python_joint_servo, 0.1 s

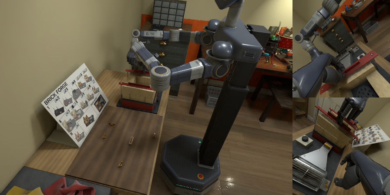R joints 30 77 -81 41 112 -84 -82, 591 -189 130, -6 0 -100, 0 100 0, 29, tips 15 17 124, 15 77 126, 6 44 74, -10 41 66, -21 39 60. L joints 28 84 -86 82 111 -62 -45, 480 -9 201, -1 -5 -100, 4 100 -5, 0, tips 15 -41 124, 23 -55 125, 7 -55 125, -10 -43 56, -22 -42 51. Torso joints 599. Base. Camera 282 1131 832, 12 -80 -59, -98 -20 8
right.servo_j([0.530, 1.352, -1.408, 0.718, 1.956, -1.458, -1.431])
right.gripper.move(0.029)
right.move_thumb(0.015, 0.017, 0.124)
right.move_index(0.015, 0.077, 0.126)
right.move_middle(0.006, 0.044, 0.074)
right.move_ring(-0.010, 0.041, 0.066)
right.move_little(-0.021, 0.039, 0.060)
left.servo_j([0.490, 1.463, -1.506, 1.428, 1.929, -1.087, -0.785])
left.gripper.move(0.000)
left.move_thumb(0.015, -0.041, 0.124)
left.move_index(0.023, -0.055, 0.125)
left.move_middle(0.007, -0.055, 0.125)
left.move_ring(-0.010, -0.043, 0.056)
left.move_little(-0.022, -0.042, 0.051)
torso.move(0.599)
base.move(0.000, 0.000, 0.000)

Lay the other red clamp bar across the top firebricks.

right.servo_j([0.529, 1.349, -1.409, 0.716, 1.954, -1.455, -1.434])
right.gripper.move(0.028)
right.move_thumb(0.014, 0.017, 0.124)
right.move_middle(0.007, 0.044, 0.074)
right.move_little(-0.021, 0.039, 0.059)
left.servo_j([0.491, 1.455, -1.510, 1.427, 1.922, -1.085, -0.790])
left.move_thumb(0.016, -0.057, 0.118)
left.move_index(0.022, -0.047, 0.122)
left.move_middle(0.006, -0.046, 0.122)
left.move_ring(-0.011, -0.043, 0.056)
torso.move(0.601)
